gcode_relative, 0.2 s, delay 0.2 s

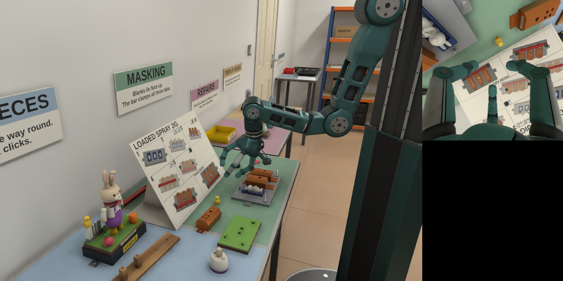R 448 -160 113, 51 -18 -84, 85 -3 53, 59, tips 0 -39 153, 32 19 152, -32 19 152. Base. Camera 803 759 601, -28 -89 -36, -96 29 0

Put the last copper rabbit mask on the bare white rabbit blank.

G91 G1 X15.3 Y18.6 Z-2.2 A-3.2 B4.3 C18.5 S59.4
